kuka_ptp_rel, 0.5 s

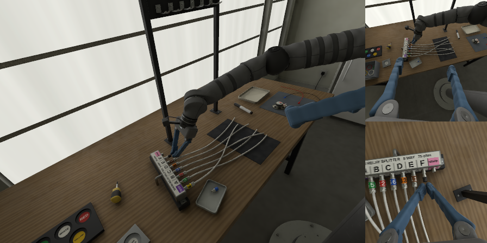R joints 78 12 -97 47 -111 57 -22, 766 -66 41, 38 22 -90, 68 -73 10, 0. L joints 68 54 -27 142 -123 109 -13, 404 139 412, 47 -54 -70, -82 -55 -13, 124. Camera 562 420 584, 24 -77 -59, -97 -22 -11

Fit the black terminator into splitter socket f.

R: PTP_REL {A1 -0.12, A2 -1.19, A3 0.27, A4 -2.04, A5 0.55, A6 0.14, A7 -1.17}
R: GRIP(0.0)
